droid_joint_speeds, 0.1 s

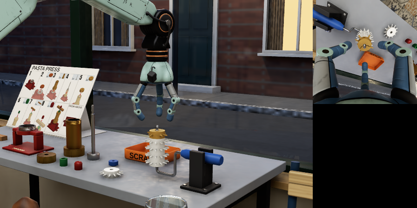R joints 22 35 68 4 68 -103, 550 -221 182, 1 0 -100, 19 98 0, 71, tips 0 -44 147, 38 22 146, -38 22 147. Torso joints 223. Base. Camera -563 -802 403, 88 46 -15, 46 -89 0

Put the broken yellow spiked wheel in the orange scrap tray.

[0.00, 0.01, -0.02, 0.00, 0.01, 0.01, 0.50, 0.000, 0.000, 0.000, 0.000, 0.000, 0.000, 0.000, 0.000, 0.000, 0.000, 0.000, 0.000, 0.00]
